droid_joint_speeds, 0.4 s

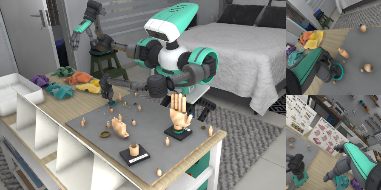R joints 119 63 -49 104 -96 112 -144, 461 -302 1192, 0 -1 -100, 100 0 0, 96, tips 15 -12 123, 21 106 124, 4 106 125, -13 107 122, -28 104 102. L joints 96 -12 -93 68 112 -61 -53, 364 -266 814, 1 -1 -100, 57 82 0, 0, tips 18 -38 106, 19 -52 108, 6 -43 71, -10 -40 63, -21 -39 57. Torso joints 160. Base. Camera 1127 875 1512, -60 -67 -44, -72 69 -6

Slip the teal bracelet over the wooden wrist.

[0.01, 0.00, 0.00, -0.01, 0.00, 0.00, 0.00, 0.00, 0.000, 0.000, 0.000, 0.000, 0.000, 0.000, 0.000, 0.000, 0.000, 0.000, 0.000, 0.000, 0.000, 0.000, 0.000, 0.33, 0.03, 0.20, 0.06, 0.15, -0.24, 0.16, 0.99, 0.000, 0.000, 0.000, 0.000, 0.000, 0.000, 0.000, 0.000, -0.010, 0.000, 0.000, -0.010, -0.001, 0.000, -0.007, -0.002, 0.000, 0.000, 0.000]
